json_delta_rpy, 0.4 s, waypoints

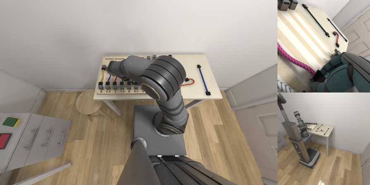R 322 177 850, 0 0 -100, 6 -100 0, 20, tips 17 23 104, 16 56 105, 4 56 105. Base. Head 0 66. Camera 1 159 1415, 41 0 -91, 0 -100 0

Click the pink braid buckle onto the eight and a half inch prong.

{"arm": {"position": {"x": -10.8, "y": 3.2, "z": -0.1}, "rotation": {"roll": -0.1, "pitch": 0.2, "yaw": 1.4}, "grip": 0.06, "thumb": {"thumb_x": -4.0, "thumb_y": 24.0, "thumb_z": -9.0}, "index": {"index_x": 0.0, "index_y": -17.6, "index_z": -6.2}, "middle": {"middle_x": -0.2, "middle_y": -9.8, "middle_z": -3.8}}, "base": {"forward": -0.3, "left": 0.1, "turn_left": 0.0}}
